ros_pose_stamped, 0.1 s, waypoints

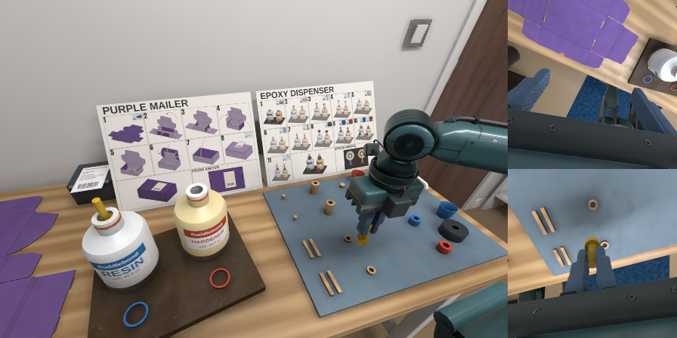R 322 -341 121, 0 -1 -100, -13 -99 1, 11. L 412 442 423, 0 0 -100, 16 -99 0, 110. Base. Head -19 36. Camera 112 -28 488, 76 -26 -59, -32 -95 0
right_pose: {position: {x: 0.3224, y: -0.3414, z: 0.1205}, orientation: {x: 0.998, y: -0.067, z: -0.002, w: 0.004}}
right_gripper: {position: 0.0109}
left_pose: {position: {x: 0.4118, y: 0.4420, z: 0.4230}, orientation: {x: -0.997, y: -0.082, z: 0.002, w: 0.001}}
left_gripper: {position: 0.1100}
base: {forward: 0.0000, left: 0.0000, turn_left: 0.000}
head: {pan: -0.328, tilt: 0.637}

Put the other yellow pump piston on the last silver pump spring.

right_pose: {position: {x: 0.3528, y: -0.3042, z: 0.1423}, orientation: {x: 0.999, y: -0.045, z: -0.001, w: -0.001}}
right_gripper: {position: 0.0079}
left_pose: {position: {x: 0.4123, y: 0.4423, z: 0.4231}, orientation: {x: -0.997, y: -0.081, z: 0.002, w: -0.002}}
base: {forward: 0.0002, left: -0.0003, turn_left: -0.001}
head: {pan: -0.326, tilt: 0.636}
